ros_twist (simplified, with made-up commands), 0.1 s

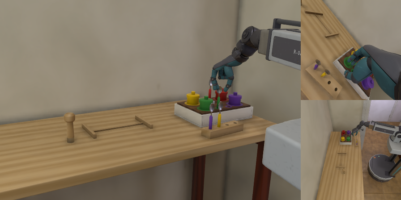R 666 12 174, 1 0 -100, 89 46 1, 27, tips 15 27 122, 24 69 123, 6 68 122, -8 31 78, -18 32 71. Base. Camera -462 670 464, 92 -30 -26, -31 -95 2

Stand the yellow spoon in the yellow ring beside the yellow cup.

twist: {linear: {x: -0.102, y: 0.053, z: -0.030}, angular: {x: 0.00, y: -0.07, z: 0.65}}
gripper: {position: 0.028}
thumb: {thumb_x: 0.000, thumb_y: 0.000, thumb_z: 0.000}
index: {index_x: 0.000, index_y: 0.000, index_z: 0.000}
middle: {middle_x: 0.000, middle_y: 0.000, middle_z: 0.000}
ring: {ring_x: 0.000, ring_y: 0.000, ring_z: 0.000}
little: {little_x: 0.000, little_y: 0.000, little_z: 0.000}
cmd_vel: {linear: {x: 0.000, y: 0.000}, angular: {z: 0.00}}
